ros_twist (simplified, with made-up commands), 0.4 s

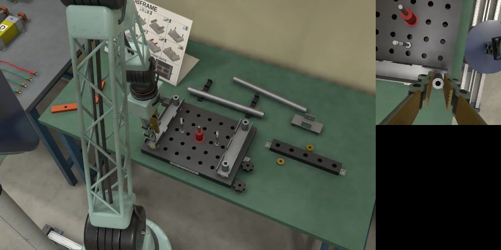R 486 0 124, 0 0 -100, -95 32 0, 23. Base. Camera -335 -282 1368, 57 10 -82, 12 -99 -4

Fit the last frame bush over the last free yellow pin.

twist: {linear: {x: -0.002, y: 0.000, z: -0.044}, angular: {x: 0.00, y: 0.00, z: 0.00}}
gripper: {position: 0.013}
cmd_vel: {linear: {x: 0.000, y: 0.000}, angular: {z: 0.000}}
